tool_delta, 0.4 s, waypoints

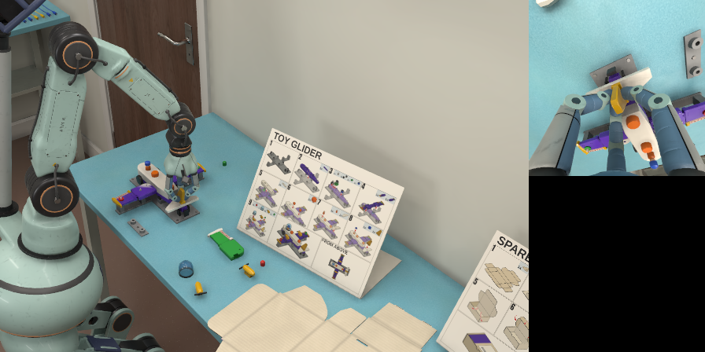R -229 1237 1665, -4 100 1, -96 -4 28, 5, tips 0 -9 145, 13 7 147, -7 2 145. Base. Camera 1300, 0 57 82, 100 0 0

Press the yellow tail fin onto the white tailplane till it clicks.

R500500520500500500495t500508496i484491491m511495493 B500500500
